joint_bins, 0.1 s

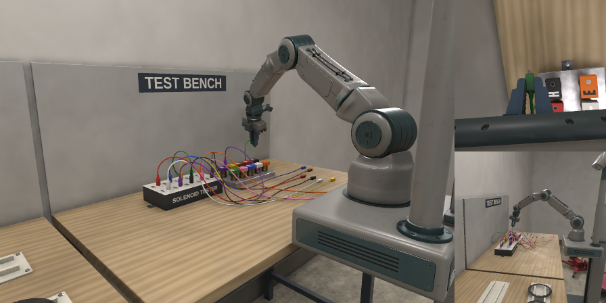R joints 13 49 -12 72 -5 39 -100, 709 -284 139, 25 -31 -92, -96 6 -28, 11. Torso joints 560. Base. Camera -201 786 377, 70 -69 -20, -70 -71 -1

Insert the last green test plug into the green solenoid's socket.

130 120 133 138 135 128 132 0 128 128 128 128
